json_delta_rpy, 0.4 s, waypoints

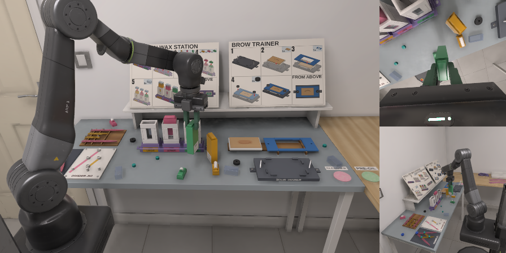R 393 -390 1053, 0 0 -100, -33 -94 0, 25. Base. Camera -442 -462 1504, 87 8 -48, 7 -100 -5

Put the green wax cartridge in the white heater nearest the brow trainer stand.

{"arm": {"position": {"x": 54.3, "y": 4.2, "z": 35.7}, "rotation": {"roll": 0.3, "pitch": -0.2, "yaw": -24.9}, "grip": 0.00}}
